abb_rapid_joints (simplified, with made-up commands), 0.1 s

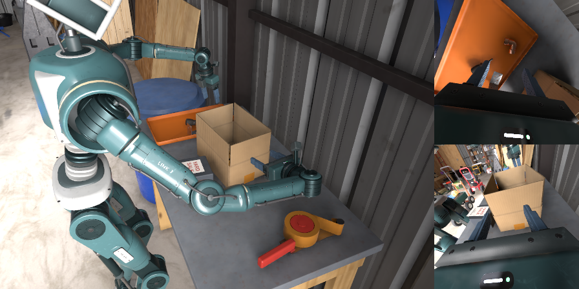R joints 42 32 -24 50 117 -101 85, 515 -216 971, -13 97 -19, 99 13 -1, 70. L joints 72 52 -79 84 74 -77 53, 551 325 939, 18 1 -98, 35 -93 5, 70. Torso joints 454. Base. Camera 41 -947 1609, 32 76 -56, 92 -39 -1
T_ROB_R: MoveAbsJ [42.5,31.6,-24.1,49.9,117.0,-100.7,85.2], v10, fine, tool0;
T_ROB_R: g_MoveTo 69.8;
T_ROB_L: MoveAbsJ [72.2,51.9,-79.0,83.7,73.6,-77.3,52.9], v10, fine, tool0;
T_ROB_L: g_MoveTo 69.8;
Set_torso [454.4];
Set_base [0.0,0.0,0.0];

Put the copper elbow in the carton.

T_ROB_R: MoveAbsJ [42.7,31.5,-24.2,49.5,116.9,-100.8,85.1], v20, fine, tool0;
T_ROB_L: MoveAbsJ [70.3,49.5,-79.1,79.0,73.0,-74.6,51.9], v200, fine, tool0;
Set_base [0.1,-0.1,0.0];
